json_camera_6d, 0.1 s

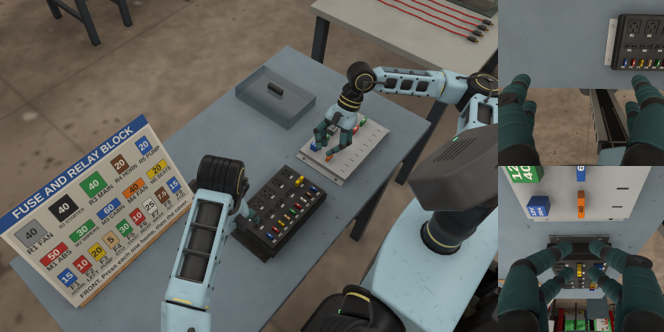R 226 -54 1157, -29 79 53, 75 54 -39, 18, tips 18 -17 131, 19 17 131, -19 17 131, -19 -16 131. L -42 146 843, 2 58 82, 66 -62 42, 112, tips 19 66 131, 19 -66 131, -19 -66 131, -19 66 131. Base. Camera 1026, -2 -58 -82
{"right": {"position": [0.226, -0.054, 1.157], "rotation": [0.597, -0.283, 0.750, 0.747, 0.537, -0.392], "gripper": 0.018, "thumb": [0.018, -0.017, 0.131], "index": [0.019, 0.017, 0.131], "middle": [-0.019, 0.017, 0.131], "ring": [-0.019, -0.016, 0.131]}, "left": {"position": [-0.042, 0.146, 0.843], "rotation": [-0.753, -0.530, 0.390, 0.658, -0.622, 0.425], "gripper": 0.112, "thumb": [0.019, 0.066, 0.131], "index": [0.019, -0.066, 0.131], "middle": [-0.019, -0.066, 0.131], "ring": [-0.019, 0.066, 0.131]}, "base": [0.000, 0.000, 0.000]}

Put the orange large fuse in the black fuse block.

{"right": {"position": [0.236, -0.041, 1.193], "rotation": [0.599, -0.289, 0.747, 0.747, 0.536, -0.393], "gripper": 0.018, "thumb": [0.018, -0.017, 0.131], "index": [0.019, 0.016, 0.132], "middle": [-0.019, 0.017, 0.131], "ring": [-0.019, -0.016, 0.131]}, "left": {"position": [-0.042, 0.146, 0.843], "rotation": [-0.753, -0.530, 0.391, 0.658, -0.621, 0.426], "gripper": 0.112, "thumb": [0.019, 0.066, 0.131], "index": [0.019, -0.066, 0.131], "middle": [-0.019, -0.066, 0.131], "ring": [-0.019, 0.066, 0.131]}, "base": [0.000, 0.000, 0.000]}
